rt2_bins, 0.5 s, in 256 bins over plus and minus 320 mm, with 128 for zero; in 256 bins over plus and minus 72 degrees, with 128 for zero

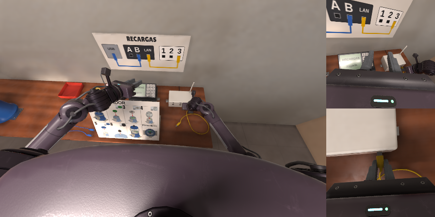R 521 -157 42, 36 0 -93, 1 -100 0, 15. L 486 160 354, 82 -42 -40, -37 -91 21, 34. Base. Camera 118 5 767, 48 3 -88, 6 -100 0

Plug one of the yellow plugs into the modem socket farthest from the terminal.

0 133 128 128 128 128 127 254 128 128 128 128 128 128 177 128 128 128
